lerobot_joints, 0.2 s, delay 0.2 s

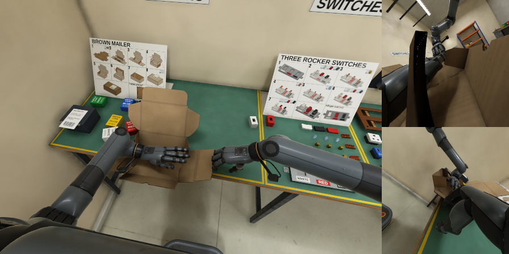R joints 41 61 -70 112 102 -34 -55, 432 -62 886, -2 21 -98, 0 98 21, 45, tips 17 16 124, 26 78 125, 6 76 125, -15 78 121. L joints 4 26 -8 78 103 -83 -92, 432 153 821, -4 -63 -78, -12 77 -62, 27, tips 58 -103 74, 33 -143 97, 6 -150 106, -22 -144 97. Torso joints 767. Base. Head 10 52. Camera 124 13 1515, 61 11 -79, 17 -98 0
{"right_j1.pos": 41.0, "right_j2.pos": 60.7, "right_j3.pos": -70.1, "right_j4.pos": 111.8, "right_j5.pos": 102.5, "right_j6.pos": -34.2, "right_j7.pos": -55.5, "right_grip.pos": 47, "right_thumb_x.pos": 16.8, "right_thumb_y.pos": 15.6, "right_thumb_z.pos": 123.5, "right_index_x.pos": 26.3, "right_index_y.pos": 77.6, "right_index_z.pos": 124.5, "right_middle_x.pos": 5.6, "right_middle_y.pos": 76.1, "right_middle_z.pos": 125.0, "right_ring_x.pos": -15.4, "right_ring_y.pos": 78.3, "right_ring_z.pos": 121.1, "left_j1.pos": 4.3, "left_j2.pos": 25.7, "left_j3.pos": -7.6, "left_j4.pos": 77.7, "left_j5.pos": 103.2, "left_j6.pos": -82.6, "left_j7.pos": -92.2, "left_grip.pos": 28, "left_thumb_x.pos": 57.8, "left_thumb_y.pos": -103.1, "left_thumb_z.pos": 73.6, "left_index_x.pos": 33.4, "left_index_y.pos": -143.1, "left_index_z.pos": 96.5, "left_middle_x.pos": 5.6, "left_middle_y.pos": -149.5, "left_middle_z.pos": 105.8, "left_ring_x.pos": -21.9, "left_ring_y.pos": -144.5, "left_ring_z.pos": 97.1, "t1.pos": 766.6, "forward.pos": 0.0, "left.pos": 0.0, "turn_left.pos": 0.0, "pan.pos": 10.0, "tilt.pos": 51.9}

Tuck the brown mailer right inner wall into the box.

{"right_j1.pos": 47.2, "right_j2.pos": 57.1, "right_j3.pos": -79.5, "right_j4.pos": 111.9, "right_j5.pos": 81.6, "right_j6.pos": -36.4, "right_j7.pos": -34.8, "right_grip.pos": 48, "right_thumb_x.pos": 16.9, "right_thumb_y.pos": 15.1, "right_thumb_z.pos": 123.5, "right_index_x.pos": 26.2, "right_index_y.pos": 77.7, "right_index_z.pos": 124.5, "right_middle_x.pos": 5.6, "right_middle_y.pos": 80.0, "right_middle_z.pos": 124.6, "right_ring_x.pos": -15.7, "right_ring_y.pos": 78.1, "right_ring_z.pos": 121.1, "left_j1.pos": 4.3, "left_j2.pos": 25.7, "left_j3.pos": -7.6, "left_j4.pos": 77.8, "left_j5.pos": 103.2, "left_j6.pos": -82.4, "left_j7.pos": -92.2, "left_grip.pos": 28, "left_thumb_x.pos": 58.3, "left_thumb_y.pos": -103.2, "left_thumb_z.pos": 73.7, "left_index_x.pos": 33.2, "left_index_y.pos": -143.2, "left_index_z.pos": 96.6, "left_middle_x.pos": 5.6, "left_middle_y.pos": -152.6, "left_middle_z.pos": 101.8, "left_ring_x.pos": -21.8, "left_ring_y.pos": -143.7, "left_ring_z.pos": 96.6, "t1.pos": 766.6, "forward.pos": 0.0, "left.pos": 0.0, "turn_left.pos": 0.0, "pan.pos": 10.0, "tilt.pos": 51.9}
